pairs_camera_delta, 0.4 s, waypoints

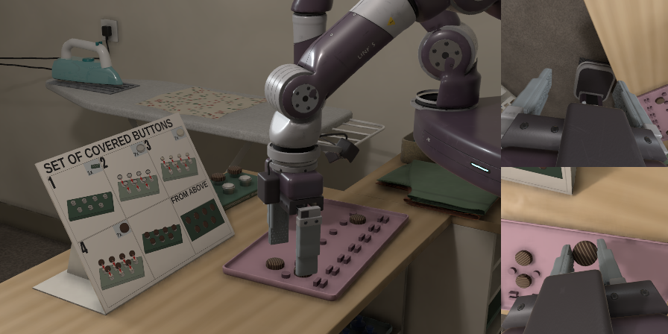R 62 60 1717, -27 89 38, 18 -34 92, 37. L 57 114 1083, 0 94 33, -33 -31 89, 94. Base. Camera 1503, 0 -94 -33

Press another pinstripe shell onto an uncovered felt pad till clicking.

R: position x=-113 y=-61 z=+108 rotation rx=+2.9 ry=+3.2 rz=+0.3 grip=-10 | L: position x=-1 y=+0 z=+0 rotation rx=+0.0 ry=+0.0 rz=+0.1 | base forward=+0 left=+0 turn_left=+0.0
